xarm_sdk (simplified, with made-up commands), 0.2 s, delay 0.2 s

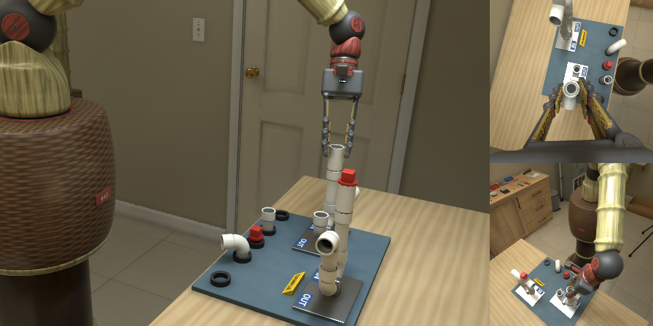R 710 179 234, 6 -37 -93, -99 -10 -2, 31. Camera 800 -898 585, -26 90 -35, 96 29 4
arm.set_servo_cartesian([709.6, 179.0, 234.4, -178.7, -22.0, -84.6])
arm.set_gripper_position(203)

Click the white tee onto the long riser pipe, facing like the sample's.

arm.set_servo_cartesian([707.5, 179.5, 238.0, -179.3, -22.2, -84.5])
arm.set_gripper_position(307)
